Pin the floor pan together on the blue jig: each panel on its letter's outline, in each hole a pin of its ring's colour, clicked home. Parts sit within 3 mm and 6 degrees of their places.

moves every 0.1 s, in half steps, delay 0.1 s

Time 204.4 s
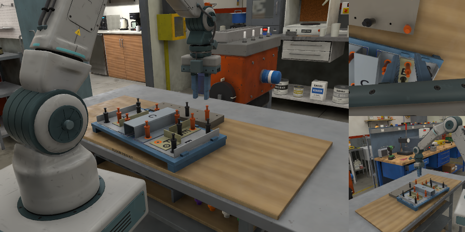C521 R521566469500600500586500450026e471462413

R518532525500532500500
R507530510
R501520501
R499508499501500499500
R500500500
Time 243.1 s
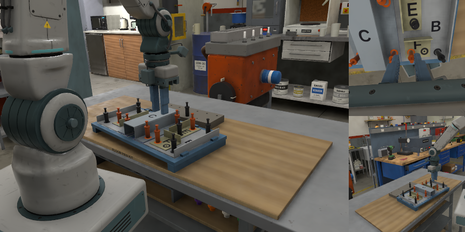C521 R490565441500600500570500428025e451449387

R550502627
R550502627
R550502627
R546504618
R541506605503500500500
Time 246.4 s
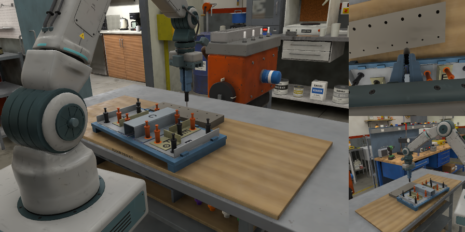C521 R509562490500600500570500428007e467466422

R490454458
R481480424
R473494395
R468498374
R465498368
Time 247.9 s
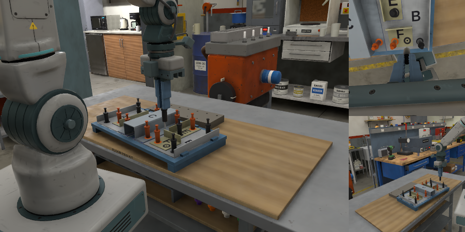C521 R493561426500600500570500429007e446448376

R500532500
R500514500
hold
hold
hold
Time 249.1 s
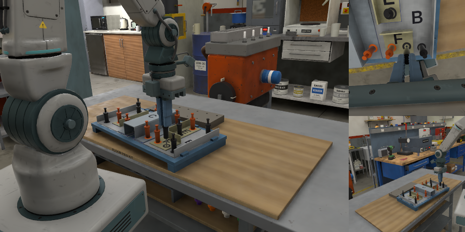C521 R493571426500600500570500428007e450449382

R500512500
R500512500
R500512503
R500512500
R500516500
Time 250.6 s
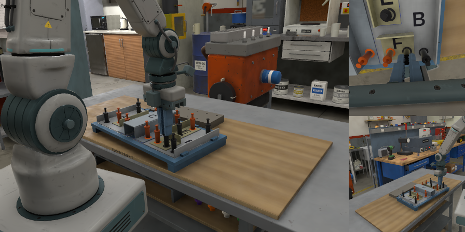C521 R493577427500600501570500429007e454450388

R500500500
hold
R500500500500500500500
hold
hold
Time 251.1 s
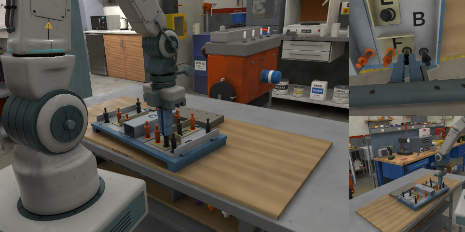C521 R493577427500600501570500429007e454450388

hold
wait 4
R499500499500500500510
R499500499500500500507
R500500500
hold
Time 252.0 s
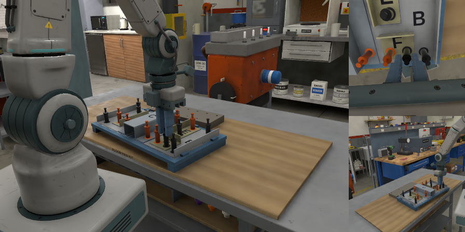C521 R493577426500600500570500429014e454450387

R500494500
R500482500
R499456504
R496426513
R488404533
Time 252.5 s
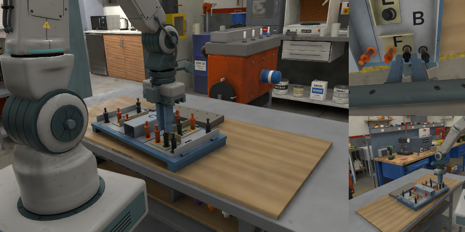C521 R493573427500600500570500428014e451449384

R479396560
R475406576
R476428571
R483456550499500501540
R491482524499500501540
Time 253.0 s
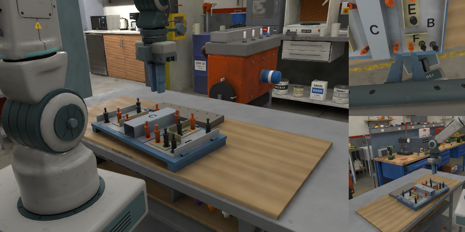C521 R488550440500600500570500428014e445448377

R497496509500500500531
hold
hold
hold
hold
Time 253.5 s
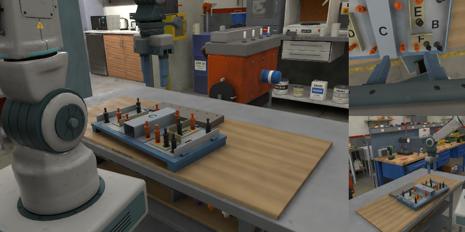C521 R487547444500600500570500428060e445448378

hold
hold
hold
hold
hold
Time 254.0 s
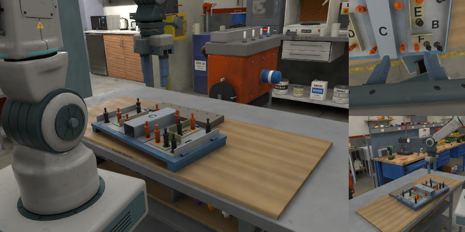C521 R487547444500600500570500428060e445448378

hold
hold
hold
hold
hold
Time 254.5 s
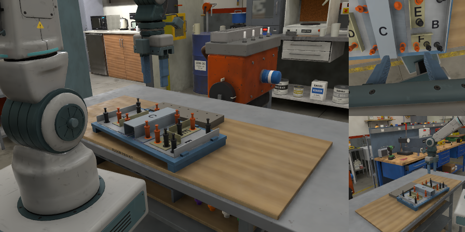C521 R487547444500600500570500428060e445448378

done
